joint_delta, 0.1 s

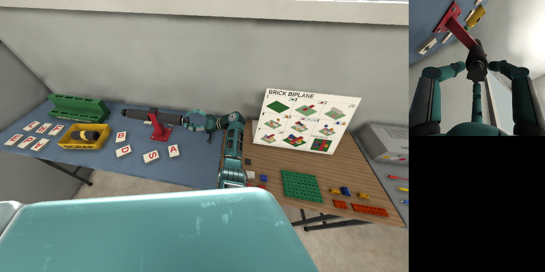R joints -75 41 67 50 -91 -89, -10 572 146, -97 24 0, -7 -29 96, 51, tips 0 -34 153, 29 17 153, -30 17 152. Torso joints 565. Base. Head 86 52. Camera 35 75 653, 4 61 -79, 100 -7 0

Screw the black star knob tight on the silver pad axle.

R500429592532679276501t500500500i500500500m500500500 B500500500 E500500
